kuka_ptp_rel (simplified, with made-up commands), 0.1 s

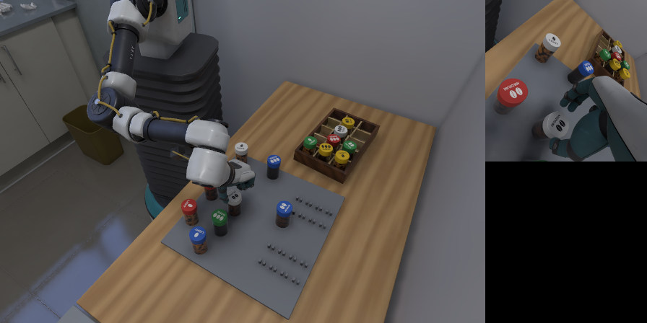R joints 19 62 80 96 -94 -77, 403 -494 102, 1 0 -100, 29 96 0, 49, tips 15 15 125, 24 78 126, 6 79 125, -10 40 66, -22 39 60. Torso joints 343. Base. Camera 576 -980 757, -20 66 -72, 96 28 0

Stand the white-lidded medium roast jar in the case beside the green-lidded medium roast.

PTP_REL {A1 -0.13, A2 -0.53, A3 -0.48, A4 -0.54, A5 0.17, A6 -0.56}
GRIP(48.8)
